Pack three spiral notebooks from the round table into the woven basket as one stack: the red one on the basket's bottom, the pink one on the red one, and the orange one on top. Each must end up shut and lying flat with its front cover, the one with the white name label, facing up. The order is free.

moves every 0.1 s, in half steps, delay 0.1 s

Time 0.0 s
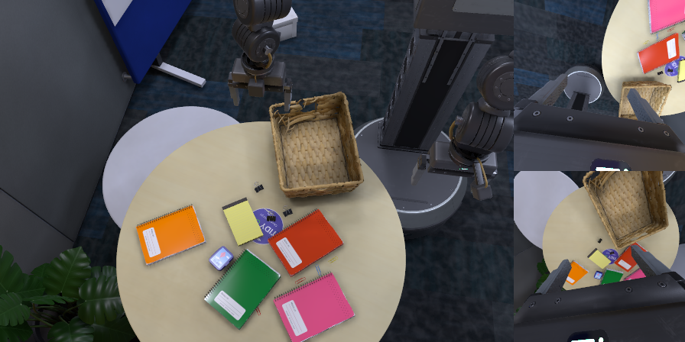C562 R490703404500600500599500483110e477611460 L586707351500600500401500517110e640610376

hold
R504512496498484500500 L510494499
R509532489492458497496 L525484497
R513546491489438495500 L543472493
R510548503484430496500 L562462489
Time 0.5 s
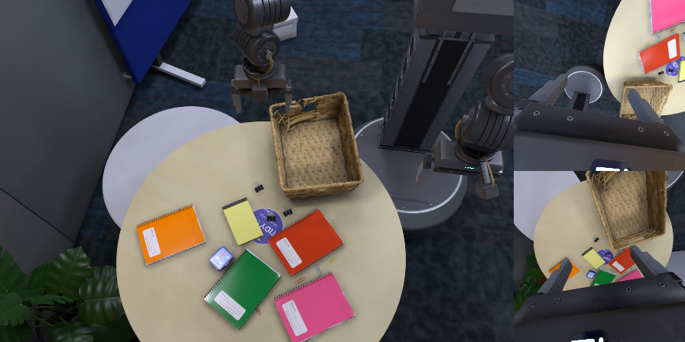C562 R491708403502600497600498501106e477613459 L589705350500600500401500517110e642608376

R507544513482428498500 L574454489
R506542519480428500500 L582448489
R504536517482434500500 L582448489
R505532513482440502496e490570549 L578452489
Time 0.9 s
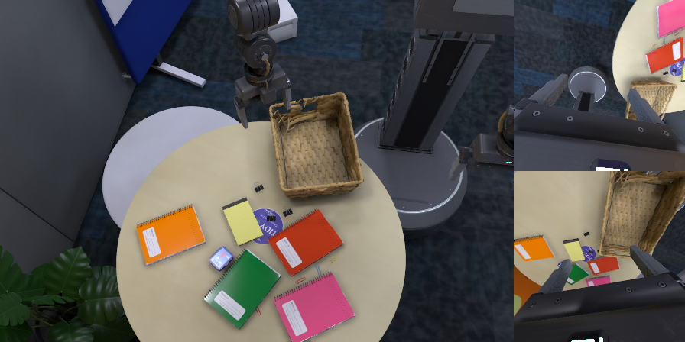C562 R492717405507599487587500550106e472625468 L604696348500600500401500517110e655598373

R503530506483444504500e496542538 L568458488
R504528502483446506495e501510524 L556466488
R504530500481442508500 L539478493
R506532497479436510500 L519490496
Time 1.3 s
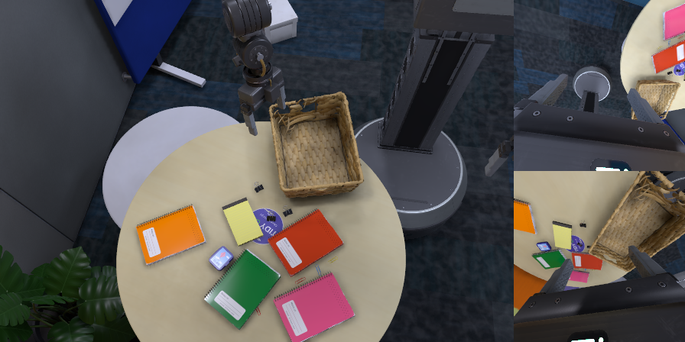C562 R493723407512597479560510579101e471635476 L617688345500600500401500517110e668590374

R507534489479432512500
R508536481479432512500
R511536473480434514497
R514534467480434518496
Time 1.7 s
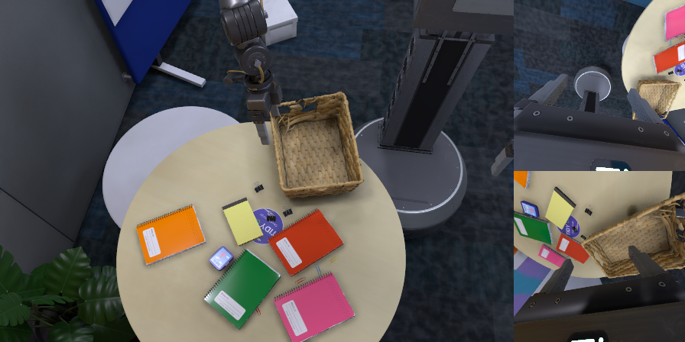C562 R495730404516594471516526595098e471636478 L618687345500600500401500517110e670589374

R517532460478432520500
R518532452480432520500
R519534444479432522500
R521536438481434524500
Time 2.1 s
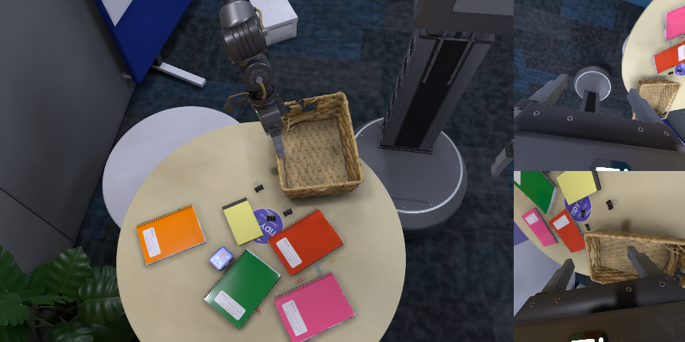C562 R498738394519592465461539583097e471660475 L618687345500600500401500517110e670589374

R522536432483434524497 L500500500
R527536427483434524500
R529536421483434526500
R532538415485434526500
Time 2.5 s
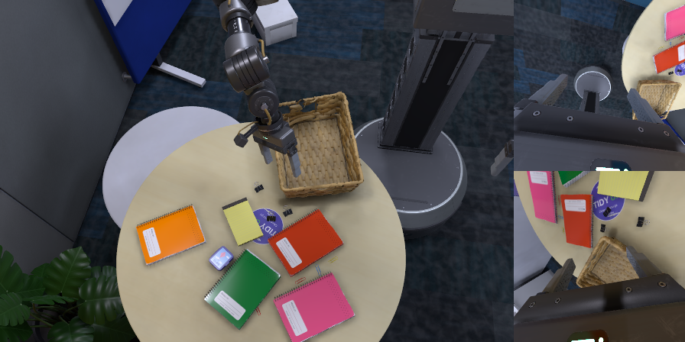C562 R502745381520591464426539556094e474676467 L618687345500600500401500517110e670589374

R531540411487434527500
R533542407487432529500
R533542407487434529500
R535544405489434527500
